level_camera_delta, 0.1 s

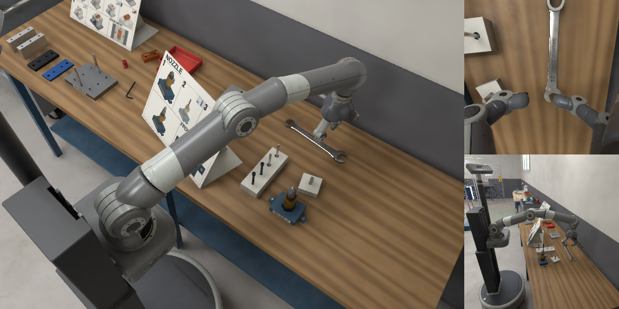R 352 1111 894, -3 100 -1, 72 3 70, 36, tips 0 -31 158, 30 125 157, 0 28 160, -30 124 157. Base. Camera 1237, 1 81 58, 100 -1 0

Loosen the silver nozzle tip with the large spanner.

R491503536502494495499i500500500m500500500r500500500 B500500500
